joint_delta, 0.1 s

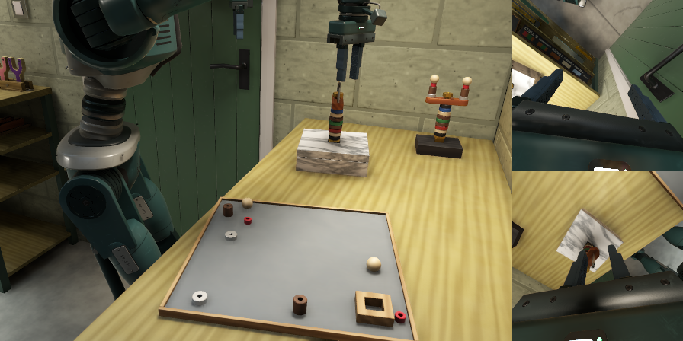R joints 111 16 -111 69 -66 84 106, 551 -87 253, 0 0 -100, -85 -52 0, 35. L joints -5 111 21 122 115 -91 37, 330 350 305, 0 0 -100, 0 100 0, 110. Torso joints 459. Base. Camera 220 -1041 436, 11 91 -40, 99 -12 1

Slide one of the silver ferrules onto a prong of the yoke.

R499564514547473511295500 L500501500500500500500500 B500500500
